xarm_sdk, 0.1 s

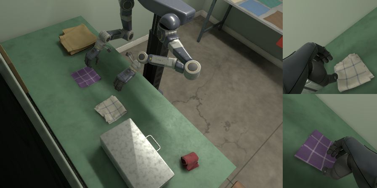R 440 -127 892, 5 0 -100, 100 -1 5, 38, tips 15 20 124, 21 73 125, 4 73 125, -13 73 122, -28 75 110. L 452 222 1004, 26 0 -97, -97 0 -26, 40, tips 15 -19 124, 21 -74 125, 4 -74 126, -13 -75 122, -28 -76 109. Base. Camera 944 872 2041, -44 -40 -80, -76 64 10
right.set_servo_cartesian([439.8, -126.6, 892.4, 177.1, -0.2, 89.6])
right.set_gripper_position(334)
right.move_thumb(14.8, 20.4, 124.4)
right.move_index(21.5, 73.2, 125.3)
right.move_middle(3.7, 73.1, 125.4)
right.move_ring(-12.8, 73.4, 122.0)
right.move_little(-27.9, 75.2, 109.6)
left.set_servo_cartesian([451.7, 221.7, 1003.6, -165.0, 0.1, -90.1])
left.set_gripper_position(354)
left.move_thumb(14.7, -19.2, 124.4)
left.move_index(20.8, -74.0, 125.4)
left.move_middle(3.7, -74.3, 125.6)
left.move_ring(-12.6, -74.7, 122.0)
left.move_little(-28.0, -76.1, 109.4)
base.move(0.0, 0.0, 0.0)

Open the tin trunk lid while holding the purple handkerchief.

right.set_servo_cartesian([439.6, -142.8, 893.1, 177.0, -0.1, 89.6])
right.set_gripper_position(337)
right.move_thumb(15.1, 20.9, 124.4)
right.move_middle(3.7, 73.2, 125.3)
right.move_ring(-12.7, 73.5, 121.9)
right.move_little(-27.8, 75.4, 109.5)
left.set_servo_cartesian([451.6, 221.6, 1003.9, -164.9, 0.1, -90.1])
left.set_gripper_position(355)
left.move_thumb(14.8, -19.0, 124.4)
left.move_index(20.7, -74.1, 125.4)
left.move_middle(3.8, -74.4, 125.6)
left.move_ring(-12.6, -74.8, 122.0)
left.move_little(-28.0, -76.3, 109.4)
base.move(-0.1, 14.2, 0.0)
